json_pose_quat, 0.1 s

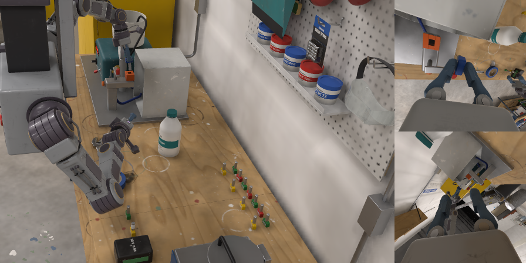R 324 170 219, 47 87 -17, -53 12 -84, 36. L 395 540 294, 23 -27 -93, 0 -96 28, 12. Camera 16 -1242 1176, 32 76 -56, 94 -31 11
{"right": {"position": [0.324, 0.170, 0.219], "rotation": [0.642, -0.663, 0.384, 0.020], "gripper": 0.036}, "left": {"position": [0.395, 0.540, 0.294], "rotation": [0.138, 0.983, 0.018, 0.116], "gripper": 0.012}}

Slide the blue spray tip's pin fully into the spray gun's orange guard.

{"right": {"position": [0.319, 0.152, 0.220], "rotation": [0.643, -0.663, 0.384, 0.020]}, "left": {"position": [0.409, 0.582, 0.281], "rotation": [0.018, 0.997, 0.001, 0.076], "gripper": 0.000}}
